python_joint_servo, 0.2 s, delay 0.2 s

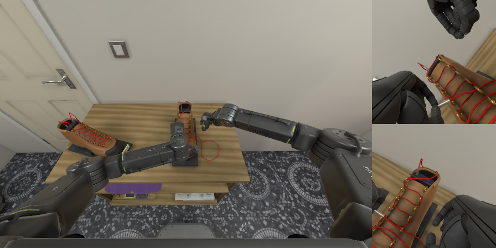R joints 65 40 -85 98 47 -49 73, 558 -78 185, -9 35 -93, 100 6 -8, 6, tips 14 26 90, 15 53 92, 5 36 62, -8 34 55, -18 33 50. L joints 43 21 -79 98 -19 -81 74, 551 40 158, 46 21 -87, -89 7 -45, 0, tips 15 -31 90, 16 -43 92, 6 -37 55, -8 -35 49, -18 -35 44. Torso joints 853. Base. Head 0 50. Camera 132 -1 719, 64 0 -77, 0 -100 0
right.servo_j([1.131, 0.700, -1.485, 1.706, 0.822, -0.854, 1.269])
right.gripper.move(0.006)
right.move_thumb(0.014, 0.026, 0.090)
right.move_index(0.015, 0.053, 0.092)
right.move_middle(0.005, 0.036, 0.062)
right.move_ring(-0.008, 0.034, 0.055)
right.move_little(-0.018, 0.033, 0.050)
left.servo_j([0.748, 0.372, -1.372, 1.714, -0.337, -1.412, 1.290])
left.gripper.move(0.000)
left.move_thumb(0.015, -0.031, 0.090)
left.move_index(0.016, -0.043, 0.092)
left.move_middle(0.006, -0.037, 0.055)
left.move_ring(-0.008, -0.035, 0.049)
left.move_little(-0.018, -0.035, 0.044)
torso.move(0.853)
base.move(0.000, 0.000, 0.000)
head.move(0.001, 0.874)

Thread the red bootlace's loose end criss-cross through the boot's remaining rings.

right.servo_j([1.191, 0.759, -1.464, 1.670, 1.170, -0.748, 0.974])
right.move_thumb(0.014, 0.025, 0.090)
right.move_index(0.015, 0.052, 0.092)
right.move_little(-0.017, 0.033, 0.049)
left.servo_j([0.697, 0.555, -1.133, 1.901, -0.220, -1.260, 0.856])
left.move_thumb(0.015, -0.036, 0.088)
left.move_index(0.017, -0.039, 0.089)
left.move_little(-0.018, -0.034, 0.044)
head.move(-0.001, 0.873)
